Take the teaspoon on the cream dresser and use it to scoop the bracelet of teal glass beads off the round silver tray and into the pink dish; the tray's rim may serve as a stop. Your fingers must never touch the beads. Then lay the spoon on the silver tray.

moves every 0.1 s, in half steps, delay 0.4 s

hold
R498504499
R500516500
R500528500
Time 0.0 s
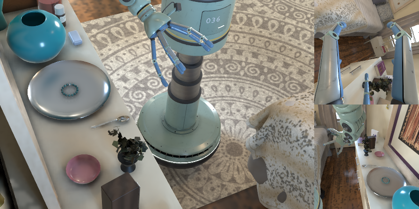C549 R542758513567546442436497423183t500400692i595469692m559581692r441581692l405469692e485679588

Re502520501
hold
Re501500503
R500520500
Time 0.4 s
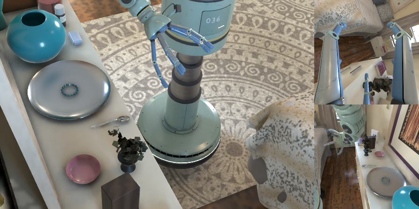C549 R542761513567545442436497423183t500400692i595469692m559581692r441581692l405469692e485681587

Re503520502
hold
hold
hold
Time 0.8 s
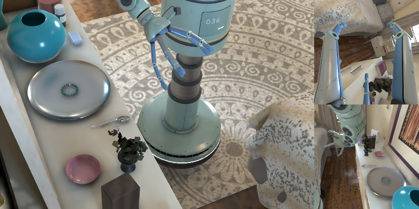C549 R542764513567546442436497423183t500400692i595469692m559581692r441581692l405469692e485684587

hold
hold
hold
hold
hold
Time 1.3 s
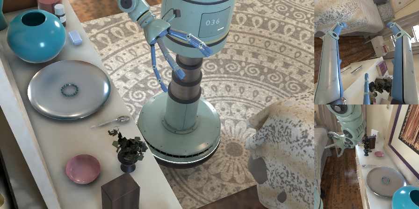C549 R542765513567546442436497423183t500400692i595469692m559581692r441581692l405469692e485685587

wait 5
Rt500499498i495502500m497496500r503496500l505502500
Rt500518506i479507506m487482506r513482506l521507506
Rt500524508i479507506l521507506
Rt500524507i479507505m487482505r513482505l521507505
Rt500524505i479507503m487482503r513482503l521507503
Rt500524503i479507502m487482502r513482502l521507502
Rt500524502i479507501m487482501r513482501l521507501
Rt500524501i479507500m488484500r510486500l521507500
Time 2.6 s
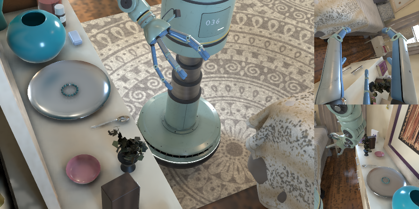C549 R542765513567546442436497423143t500423699i573476697m546563697r454563697l427476697e485685587

Rt500524499i479507499m491488499r507490499l521507499
Rt500525497i479507497m494491498r505493498l521507497
Rt500518496i480507496m496494498r504495498l520507496
Rt500514495i480506495m496495497r504495497l520506495
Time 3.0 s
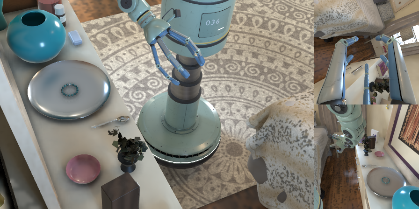C549 R542765513567546442436497423086t500453702i547485699m529540699r470541699l453485699e485685587

R498500499501500503500t500510495i480506494m496495497r503495497l516505495
R488502497502496516500t500510495i481506493m496495497r504495497
R474506495503492528500t500507496i481506492m496495497r504495497
R465508491505490535500i485505492m497495497r504495497
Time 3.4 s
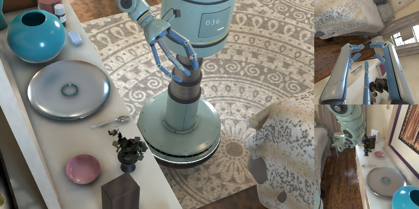C549 R542765513567546442436497423055t500478698i524492696m523531697r476533697l476492696e485685587

R456510490506490538500i489504493
R452512489506490538500i493502494
R449512490504490537500i494502494
R446512488504490537500i495502495
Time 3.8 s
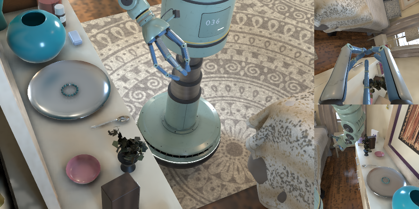C549 R537766513561558446441488420035t500490692i497501686m517524692r481526692l489496692e488677584

R441514487506490538500
R437518487505490539500
R434518487503490538500
R434520487504490537500
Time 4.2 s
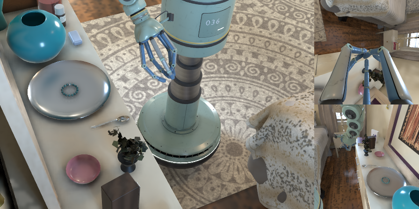C549 R525770511547574453452476415032t500491692i489503679m516522691r483524691l489496692e492667576

R432522486506492538500
R435524485505492539500
R438526488505490539500
R438528488505490539500
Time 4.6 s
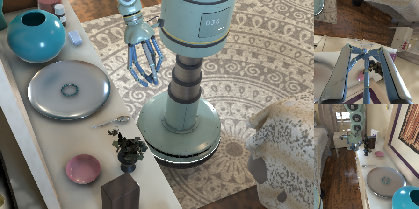C549 R510775508529586459467468411032t500491692i488504677m516522691r483524691l489496692e497663568

R441530487506492538500
R443532488505492539500
R448534492505490539500
R453536490505490539500
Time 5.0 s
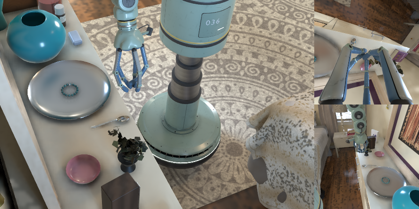C549 R495780505508593463483465408032t500491692i488504677m516522691r483524691l489496692e502663560

R458538491504492537500
R462546492504492534500
R466548494503494531500
R479534498
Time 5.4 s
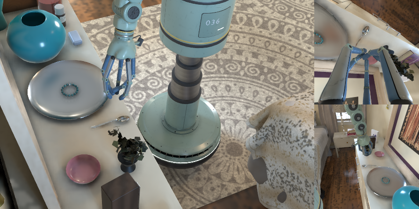C549 R483786503488593466498465406032t500491692i488504677m516522691r483524691l489496692e506666553

R496514502502500508500
hold
hold
hold
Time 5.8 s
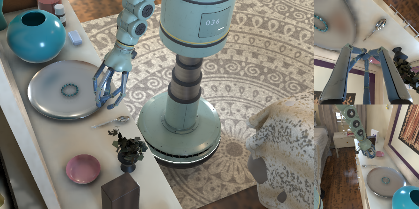C549 R474795501469589467511469406032t500491692i488504677m516522691r483524691l489496692e513677543

hold
R499500502
hold
hold
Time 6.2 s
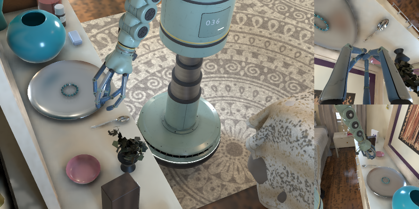C549 R474796501467589467511469406032t500491692i488504677m516522691r483524691l489496692e514678542

hold
R500502500
R500510500e496510502
R500526500e496526502
R502542501e499542502
R502552501e500550500
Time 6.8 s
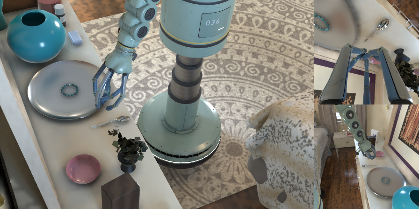C549 R474796501467589467511469406032t500491692i488504677m516522691r483524691l489496692e514678542

R500554500e498552499
R500548500e498548499
R500538500e502538501
R502522501e503524502
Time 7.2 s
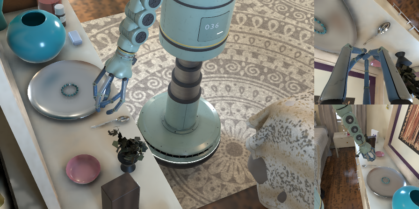C549 R474802502467589467511469405032t500491692i488504677m516522691r483524691l489496692e514683543

Re502508501
hold
hold
hold
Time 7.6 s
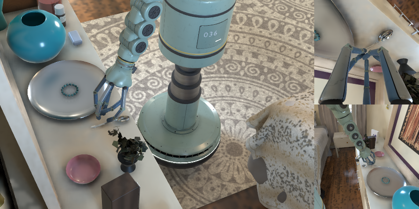C549 R474812502467589467511469405032t500491692i488504677m516522691r483524691l489496692e514694543

R502500501
R513504502
R526508505
R530514506
R524518504
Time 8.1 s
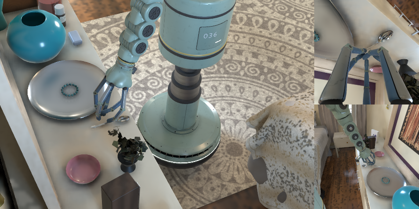C549 R474812502467589467511469406032t500491692i488504677m516522691r483524691l489496692e514694543

R514518500
R504516501
R502514501
R502512501
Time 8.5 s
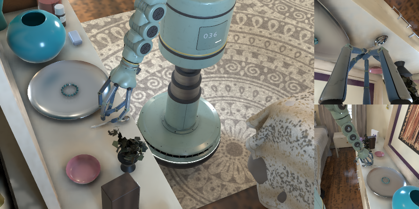C549 R479814503468589467511469406032t500491692i488504677m516522691r483524691l489496692e517695542

R502508501
hold
hold
hold
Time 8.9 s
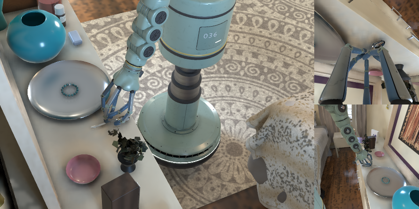C549 R480817503467589467511469406032t500491692i488504677m516522691r483524691l489496692e516698541

R500500500
hold
hold
R501500498
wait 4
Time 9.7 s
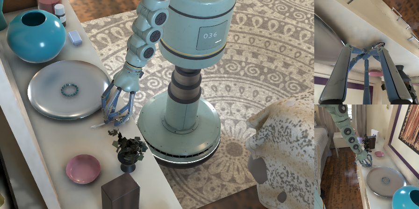C549 R480818503467589467511469406032t500491692i488504677m516522691r483524691l489496692e516698541

R500502500
R500504500
R500504500
R500504500
R500504500
R500504500t500501500
R500500500
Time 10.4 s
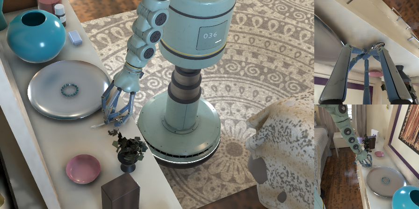C549 R480818503467589467511469405032t500491692i488504677m516522691r483524691l489496692e516699541

Rt500499500
Rt500498501
Rt500499500
hold
Rt500499500
Rm497496500
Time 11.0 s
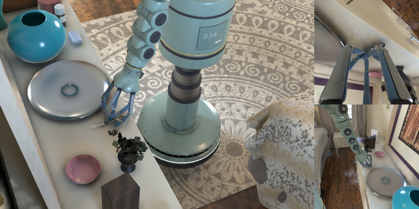C549 R480819503467589467511469406032t500491691i488504677m516522691r483524691l489496692e516699541

Rt500502500m495493502
Rt500505501
Rt500507501m494492501
Rt500502500m493490499
Rt500499499m493490498
hold
Rt500499499m494492497
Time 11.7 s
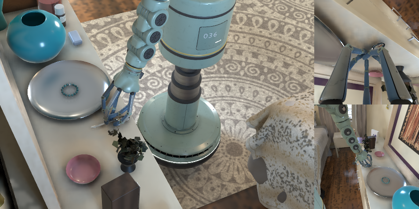C549 R480819503467589467511469406025t500494692i488504677m512516693r483524691l489496692e516699541

Rt500499499m494492497
Rm496494498
Rm499499499
Rt500502500m501502500
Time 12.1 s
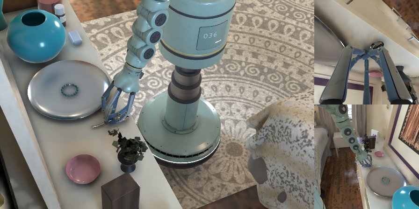C549 R480819503467589467511469406017t500494692i488504677m505506692r483524691l489496692e516699541

Rt500502500m502502501
hold
R500498500
R500492500
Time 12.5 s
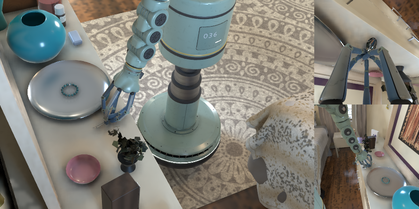C549 R480819503467589467511469406015t500492691i488504677m502503691r483524691l489496692e516699541

R500486500
R500486500
R500486500
R500486500
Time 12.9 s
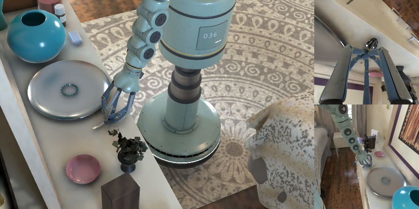C549 R480818503467589467511469406016t500493691i488504677m504505692r483524691l489496692e516698541

R500484500
R498484499
R498488499
hold
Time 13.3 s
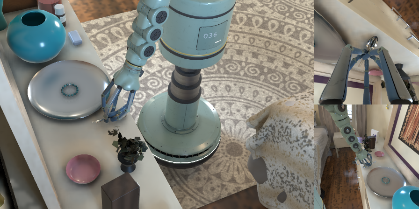C549 R480815503468589467511469406016t500493691i488504677m504505692r483524691l489496692e517695541

R500498500
hold
hold
Rr506492501l505502500
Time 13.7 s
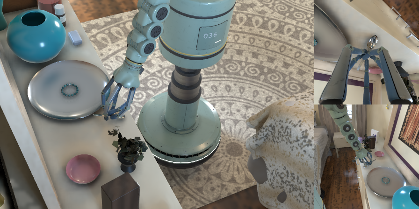C549 R480813503468589467511469406016t500493691i488504677m504505692r483524691l489496692e518693542

Rr505493502
Rr505493502
Rr506491500
Rr507490499
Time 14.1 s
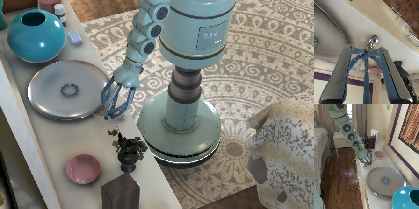C549 R480812503467589467511469406015t500493691i488504677m504505692r484523692l489497692e518693542

Rr507490498
hold
hold
hold
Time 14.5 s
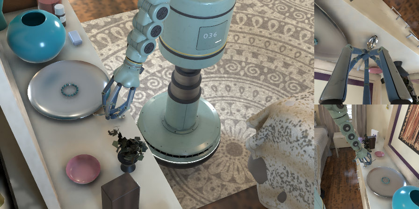C549 R480812503467589467511469406006t500493692i488504677m504505692r492511693l491497693e518693542

Ri509497507
Ri511496508
Ri513496508
Ri515495508r505493497l506502497
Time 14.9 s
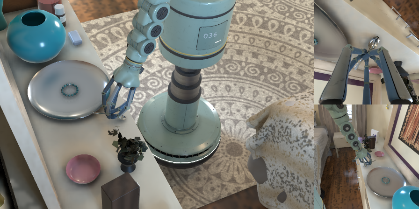C549 R480812503467589467511469406003t500493692i488504677m504505692r494508693l491497693e518693542

Ri516495509r507490496l509503496
Ri516495508r509487493l512504494
Rr511485492l515505493
Rm500500499r511484491l517505492
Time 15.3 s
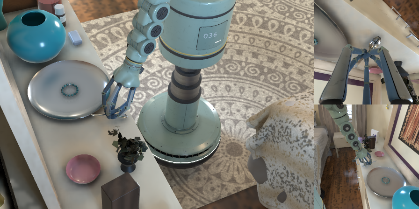C549 R480812503467589467511469406004t500493692i492503680m504505692r494509693l490497693e518693542

Ri513496508l518506492
hold
hold
Rt500507497i501500504m496494496r503496497l505502498
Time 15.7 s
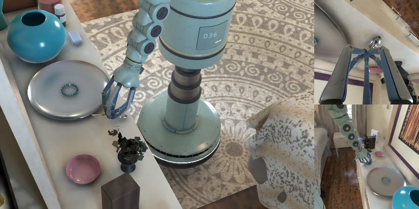C549 R480812503467589467511469406003t500493692i493502680m504505692r495507693l491497692e518693542

Ri500500503r504494496l507502496
Ri499500503r506492495l510503495
Rt500508496i503499504m495493495r509488493l513504493
Rt500509496i507498506m495494496r510486492l516505492
Rt500506498i513496508m497496498r511485492l518506492
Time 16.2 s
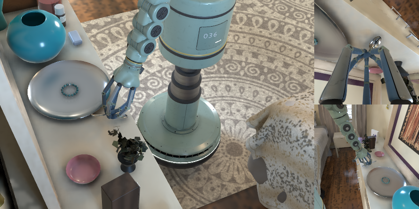C549 R480812503467589467511469406002t500494691i491503680m503505690r494509693l490497693e518693542

hold
hold
Rt500504498i508497504r502497499l503501499
Ri514496507m497496498r504495498l506502498
